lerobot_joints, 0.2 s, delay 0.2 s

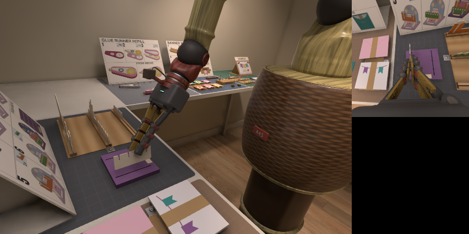R joints 13 13 61 95 132 30 26, 580 -19 76, 56 25 -79, 24 -96 -13, 1. Torso joints 325. Camera 669 390 356, -37 -83 -42, -93 37 8
{"j1.pos": 13.0, "j2.pos": 13.2, "j3.pos": 60.8, "j4.pos": 94.6, "j5.pos": 131.6, "j6.pos": 30.0, "j7.pos": 26.2, "grip.pos": 1, "t1.pos": 325.2}

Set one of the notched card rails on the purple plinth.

{"j1.pos": 12.1, "j2.pos": 13.2, "j3.pos": 62.8, "j4.pos": 93.4, "j5.pos": 135.6, "j6.pos": 30.7, "j7.pos": 24.5, "grip.pos": 0, "t1.pos": 325.2}
